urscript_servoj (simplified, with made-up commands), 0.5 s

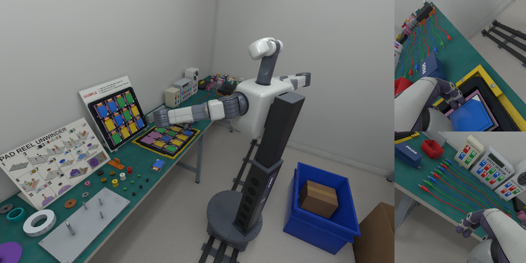R joints 44 93 -62 122 74 -38 15, 444 -380 171, 0 0 -100, 94 34 0, 64, tips 15 7 125, 24 86 126, 7 86 125, -10 40 66, -21 39 60. L joints 67 46 -99 95 84 -30 -22, 516 128 20, 2 0 -100, -39 92 -1, 56, tips 15 -8 124, 24 -79 125, 6 -79 125, -10 -42 59, -22 -41 54. Torso joints 749. Base. Camera -466 890 854, 62 -55 -55, -63 -77 6
right: servoj([0.7748, 1.6308, -1.0771, 2.1220, 1.2832, -0.6612, 0.2655])
right: rq_move(85)
right: set_thumb([0.015, 0.007, 0.125])
right: set_index([0.024, 0.086, 0.126])
right: set_middle([0.007, 0.086, 0.125])
right: set_ring([-0.010, 0.040, 0.066])
right: set_little([-0.021, 0.039, 0.060])
left: servoj([1.1682, 0.8034, -1.7261, 1.6597, 1.4594, -0.5282, -0.3874])
left: rq_move(107)
left: set_thumb([0.015, -0.008, 0.124])
left: set_index([0.024, -0.079, 0.125])
left: set_middle([0.006, -0.079, 0.125])
left: set_ring([-0.010, -0.042, 0.059])
left: set_little([-0.022, -0.041, 0.054])
set_torso([0.749])
set_base([0.000, 0.000, 0.0000])

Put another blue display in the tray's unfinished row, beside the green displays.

right: set_ring([-0.010, 0.040, 0.065])
left: servoj([1.2048, 0.8344, -1.7097, 1.7142, 1.4534, -0.5702, -0.3492])
left: rq_move(82)
left: set_thumb([0.015, -0.006, 0.124])
left: set_index([0.024, -0.087, 0.125])
left: set_middle([0.006, -0.086, 0.125])
left: set_ring([-0.010, -0.042, 0.062])
left: set_little([-0.021, -0.040, 0.057])
set_base([0.000, 0.000, 0.0004])
